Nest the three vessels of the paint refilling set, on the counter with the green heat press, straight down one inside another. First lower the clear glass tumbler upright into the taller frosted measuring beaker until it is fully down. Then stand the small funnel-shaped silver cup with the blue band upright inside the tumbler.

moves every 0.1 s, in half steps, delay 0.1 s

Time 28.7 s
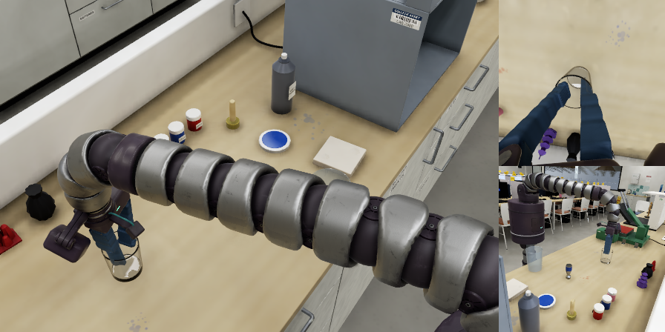C545 R430734412504600508463509408028e477636381

hold
hold
R502494500
hold
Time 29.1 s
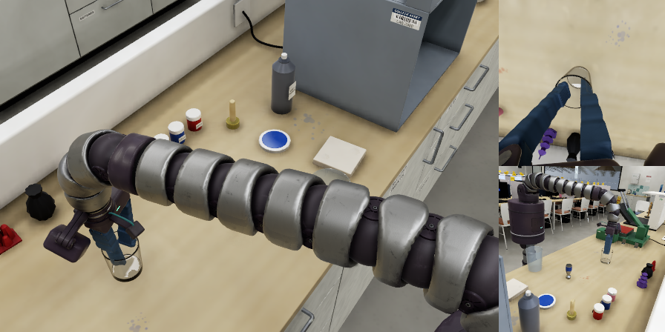C545 R430734412504600508463509408028e477636381

R502494500
hold
hold
R506472500
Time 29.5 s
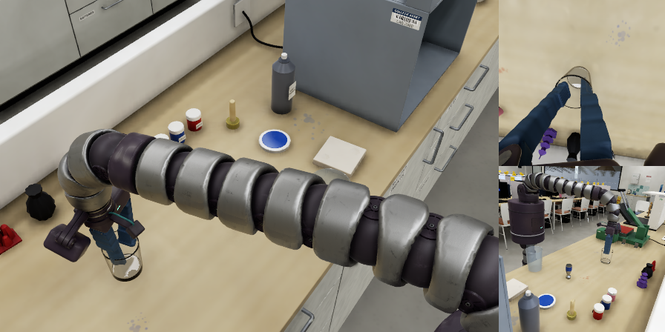C545 R430734412504600508463509408028e477636381

R510448501
R526428505e521434513
R541416512
R559420517
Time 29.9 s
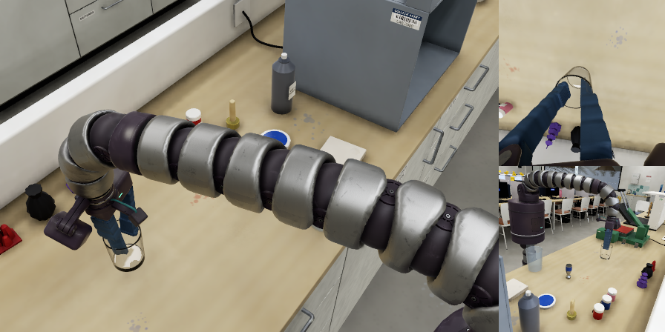C545 R434723413504600509463510408028e480625382

R571428520
R581440524
R589448525
R596454529
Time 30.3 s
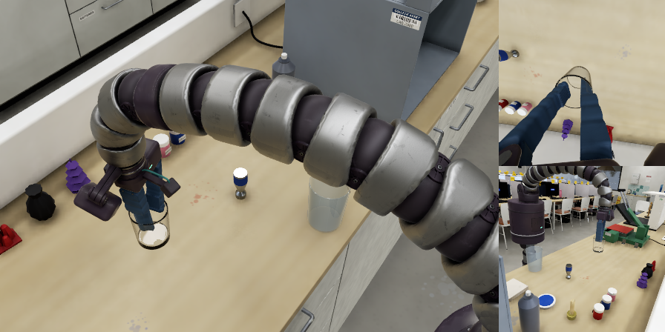C545 R450709418502600509463509408028e490602383

R600460529
R600466529
R598472529
R600478529
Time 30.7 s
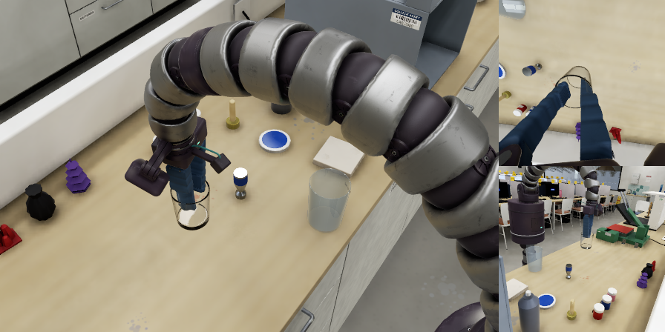C545 R472702424502600508463508408028e503587386

R602478529
R602480531
R604482530
R604484530502500496500
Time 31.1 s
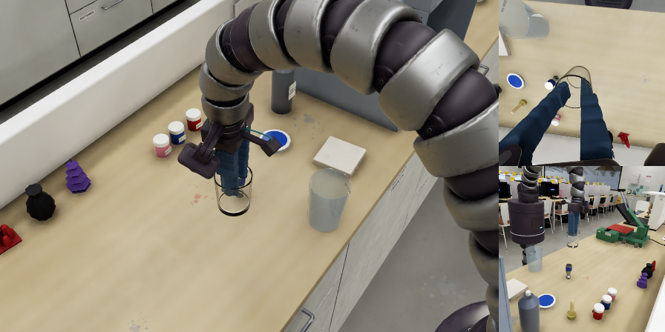C545 R494698430502600508463508408028e517579390

R604488530
R602486533e563484521
R606488530e563488525
R606492528e568490526
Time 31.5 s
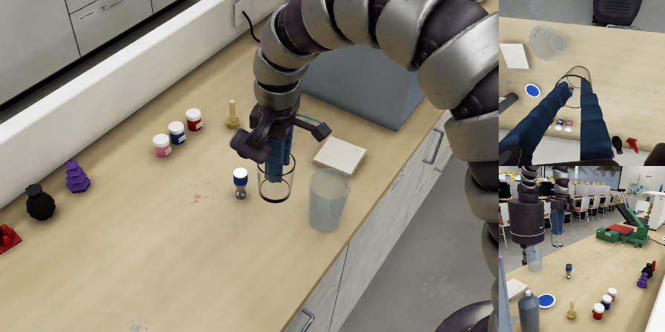C545 R516696437502600509463509408028e533574395

R602492531e568492526
R594492529
R581494524
R563494519
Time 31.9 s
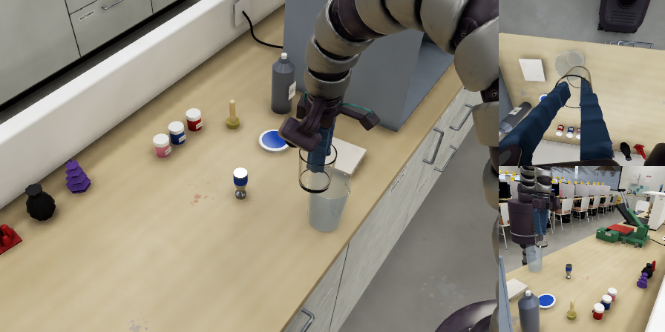C545 R537696443502600508463509407028e549572401

R547494512
R526496505
R508496500
hold
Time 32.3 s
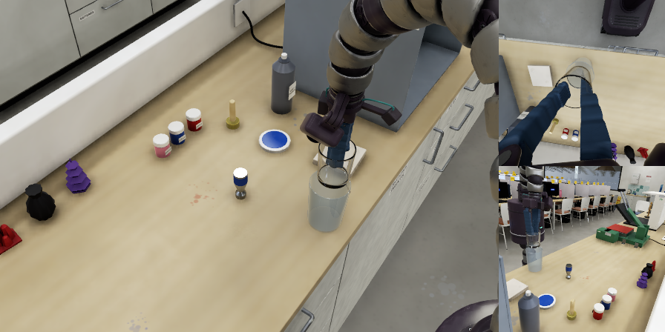C545 R546696446503600508463509408028e557572403

hold
R498524498
R496554496
R498572496
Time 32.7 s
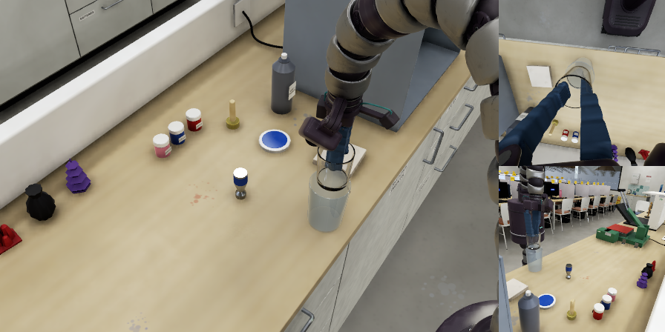C545 R545700446503600508463509408028e556573404

R498578498
R500578498
R500570498
R500562498
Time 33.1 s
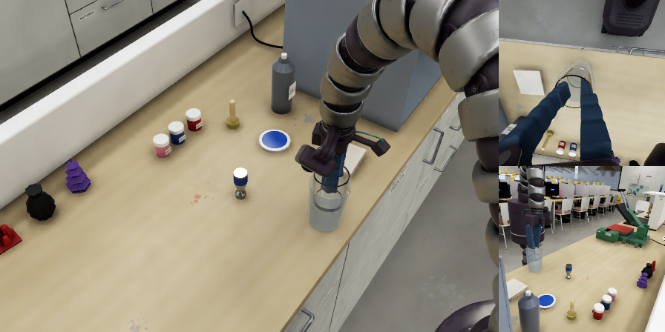C545 R545718446504600508463509408028e553586410

R500552498
R500540500
R500532498
R500522496
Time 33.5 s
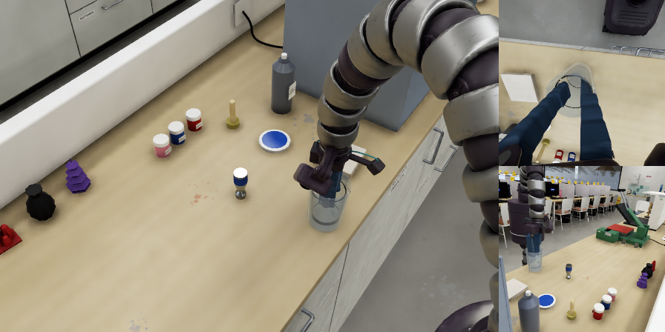C545 R545730446504600508463509408028e551597415

R500512498
R500504498
R500500498
hold
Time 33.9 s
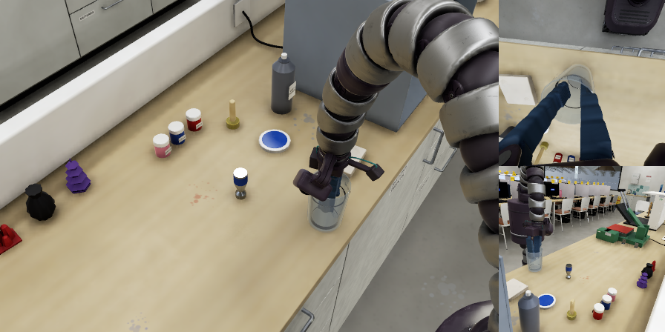C545 R545733446504600508463509408028e551600416

hold
R500500498500500500490
hold
hold
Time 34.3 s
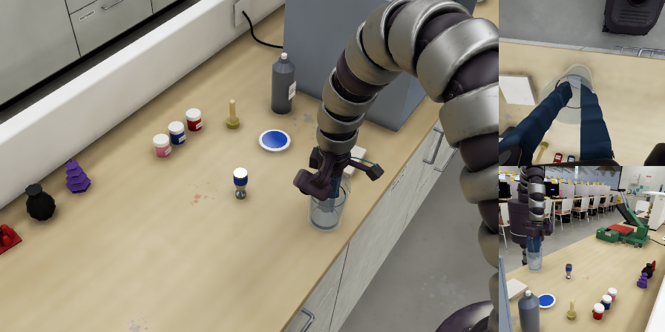C545 R545733446504600508463509408018e551600416

hold
hold
hold
R502468500
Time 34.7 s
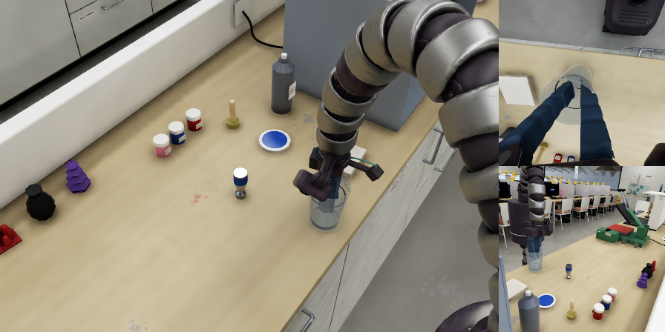C545 R545733446504600508463509408018e551600416

R502438502
R500412502
R494406500
R459426512
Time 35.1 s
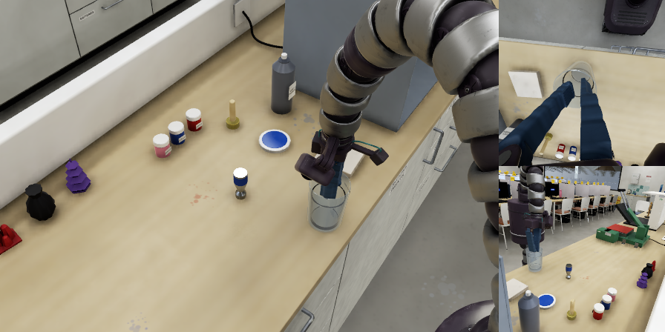C545 R545719446503600509463509408018e553591413

R423460522498500500530
R401486527
R397496530
R401500527
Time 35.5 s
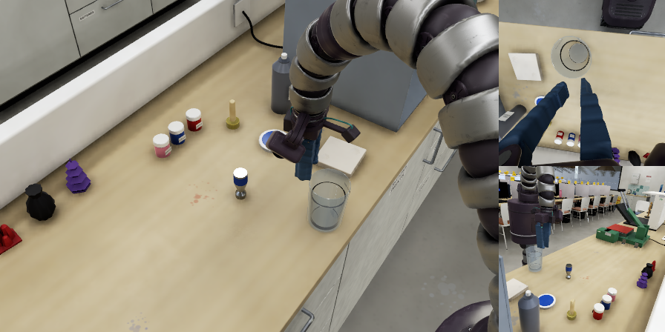C545 R528712452503600508463508408040e544586411

R401506527
R401510529
R401518527
R415526525
